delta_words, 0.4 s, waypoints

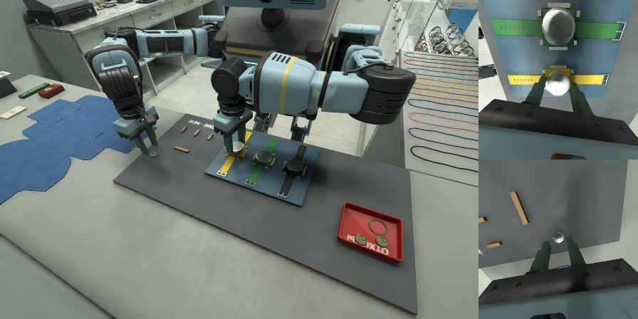R -302 444 507, 1 100 0, -44 1 -90, 32. L -34 437 491, 0 100 0, -61 0 -79, 46. Base. Camera 493, -4 71 70, 100 5 0

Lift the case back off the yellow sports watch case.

L right 23 up 17 away 15 cw 7 close 10 B500500500
